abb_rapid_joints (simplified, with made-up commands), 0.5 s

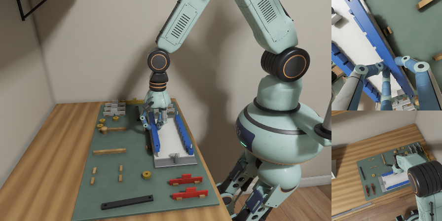R joints 1 28 115 4 30 55, 445 2 922, 2 4 -100, 50 -87 -2, 11, tips 0 -8 145, 24 13 146, -5 2 146. Torso joints 308. Base. Camera 524 690 1353, -14 -87 -47, -99 15 2
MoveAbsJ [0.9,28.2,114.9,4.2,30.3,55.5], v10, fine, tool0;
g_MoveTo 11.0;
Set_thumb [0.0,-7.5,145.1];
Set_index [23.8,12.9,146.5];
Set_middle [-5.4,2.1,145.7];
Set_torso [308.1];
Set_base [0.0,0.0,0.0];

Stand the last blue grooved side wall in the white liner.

MoveAbsJ [0.9,29.7,115.0,4.5,28.6,55.2], v30, fine, tool0;
g_MoveTo 0.0;
Set_thumb [0.0,4.1,138.2];
Set_index [4.7,2.3,137.5];
Set_middle [12.2,-6.8,133.6];
